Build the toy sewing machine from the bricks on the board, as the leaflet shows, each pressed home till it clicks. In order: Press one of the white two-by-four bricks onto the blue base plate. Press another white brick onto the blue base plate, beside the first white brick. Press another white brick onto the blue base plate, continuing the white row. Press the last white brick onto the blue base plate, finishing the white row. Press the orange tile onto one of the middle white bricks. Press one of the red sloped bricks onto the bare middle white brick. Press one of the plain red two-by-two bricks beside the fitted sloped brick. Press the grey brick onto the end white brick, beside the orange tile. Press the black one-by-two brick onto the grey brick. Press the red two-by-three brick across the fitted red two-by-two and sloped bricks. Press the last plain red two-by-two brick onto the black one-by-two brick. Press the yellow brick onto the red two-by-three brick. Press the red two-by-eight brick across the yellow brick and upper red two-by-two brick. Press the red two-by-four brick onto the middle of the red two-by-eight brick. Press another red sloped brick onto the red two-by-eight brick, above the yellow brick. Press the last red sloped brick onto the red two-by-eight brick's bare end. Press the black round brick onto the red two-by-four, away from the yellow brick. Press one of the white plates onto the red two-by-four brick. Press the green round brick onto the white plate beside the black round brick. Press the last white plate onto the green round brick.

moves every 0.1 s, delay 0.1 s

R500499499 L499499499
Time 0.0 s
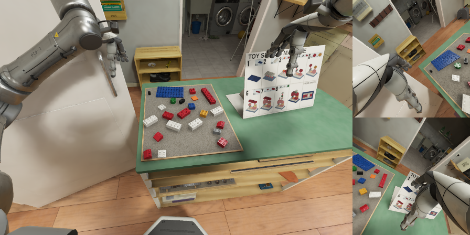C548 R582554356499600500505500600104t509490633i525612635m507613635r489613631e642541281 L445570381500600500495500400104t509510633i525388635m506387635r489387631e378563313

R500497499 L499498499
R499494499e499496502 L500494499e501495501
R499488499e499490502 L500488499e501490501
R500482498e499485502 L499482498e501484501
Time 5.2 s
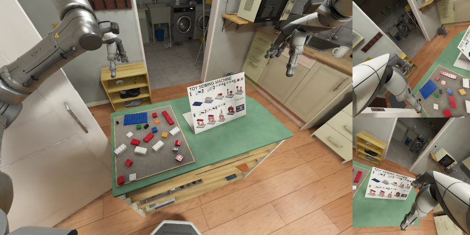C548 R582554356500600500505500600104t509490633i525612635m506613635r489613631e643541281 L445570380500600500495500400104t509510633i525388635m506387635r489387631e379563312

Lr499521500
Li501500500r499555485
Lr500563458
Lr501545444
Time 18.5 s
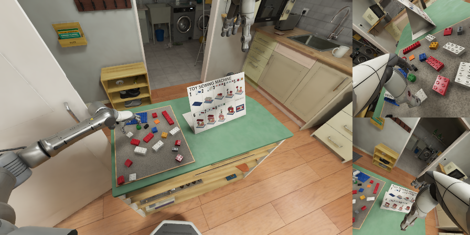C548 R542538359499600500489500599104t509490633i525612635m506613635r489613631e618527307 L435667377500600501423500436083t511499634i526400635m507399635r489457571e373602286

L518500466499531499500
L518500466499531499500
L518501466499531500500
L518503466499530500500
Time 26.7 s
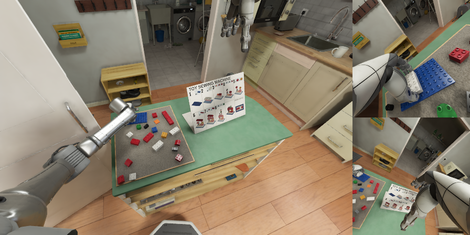C548 R542538360499600500489500599104t509490633i525612635m506613635r489613631e617527309 L425677412501600502516502401057t513486634i526413635m507413634r489453560e405618302

L500499499t500501500i500499500m500500501e496498500
L500497499m500499500e497497501
Li500499500
Lt500499500i500499500m500499500
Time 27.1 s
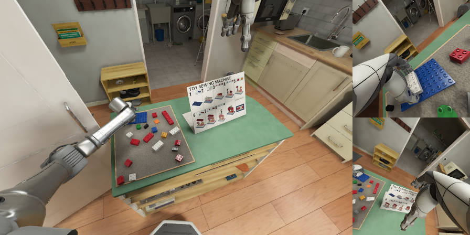C548 R542538359499600500489500599104t509490633i525612635m506613635r489613631e618527306 L426677411501600502516501401062t512489634i526412635m507411635r489453560e404618299

L501496497t500502500i500497500m500497500
L503489495501502500500t499506500i500493500m500493500r500501503
L507483491500504500500t499508500i500491500m500490500r500503506
L517482479500509500500t499508500i500490500m500489500r500503507
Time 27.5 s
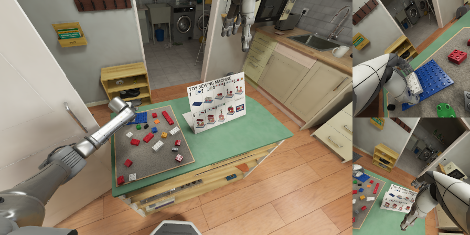C548 R542538359499600500489500599104t509490633i525612635m506613635r489613631e618527307 L426674410501600502514502401070t512493634i526407635m507406635r489454562e403618299

L528483467500515500500r500502507
L536487457499519500500i500498500m500497500r500501505
L540490453499521500500m500501501
L543494452499522500500r500500502e484501484
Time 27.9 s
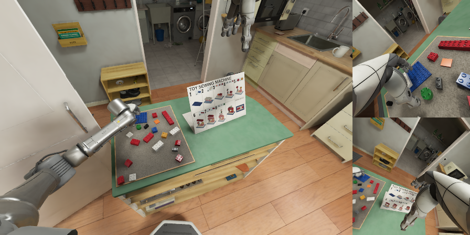C548 R542538359499600500489500599104t509490633i525612635m506613635r489613631e618527307 L438668396501600502493502400084t511499634i526399635m507398635r489457570e396619292

L543497452499523500500
L542500451499523500500
L543501451499522500500
L541502453499521500500
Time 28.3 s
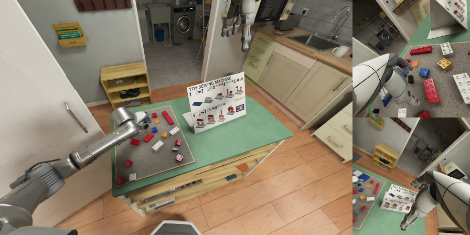C548 R542538359499600500489500599104t509490633i525612635m506613635r489613631e618527307 L453667379501600502465502406084t510499634i526399635m507399636r489457571e389620285

L539504455499520500500
L533506461499518500500
L526507470499514500500
L517508480499510500500
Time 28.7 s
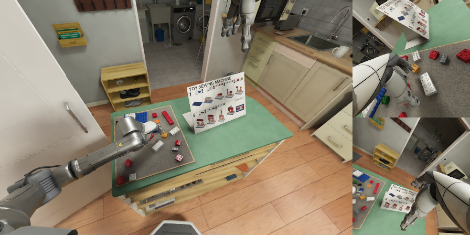C548 R542538359499600500489500599104t509490633i525612635m506613635r489613631e618527307 L470669360500600501439501421084t510499634i526399635m507399636r489457571e388622281

L511509488499506500500
L505506494
hold
hold
